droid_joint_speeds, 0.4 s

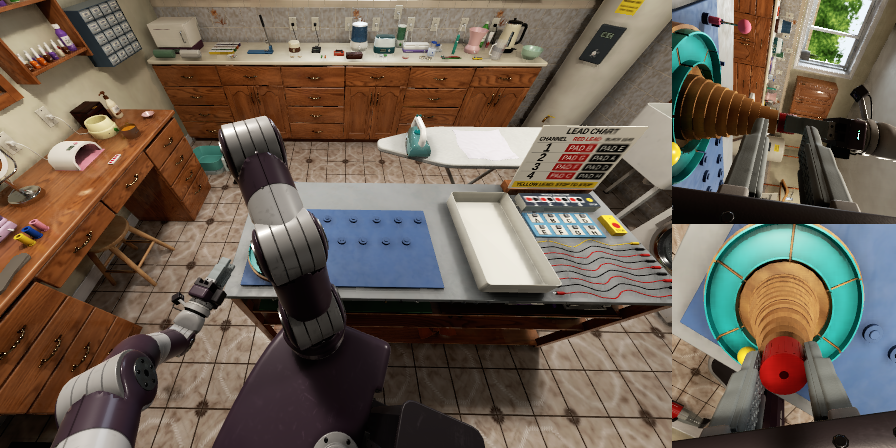R joints 44 19 33 87 0 41 159, 349 -468 219, 0 0 -100, -39 -92 0, 35. L joints -37 53 52 51 -52 -75 -71, 407 -281 194, 6 -100 0, 0 0 100, 28. Torso joints 802. Base. Head -69 52. Camera -32 -72 851, 22 -57 -79, -93 -36 0

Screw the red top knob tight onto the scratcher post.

[0.00, -0.02, -0.01, 0.02, 0.00, 0.01, -0.48, 0.46, 0.00, -0.01, 0.01, 0.01, 0.00, -0.01, -0.01, 0.70, 0.000, 0.000, 0.000, 0.000, 0.00, 0.00]
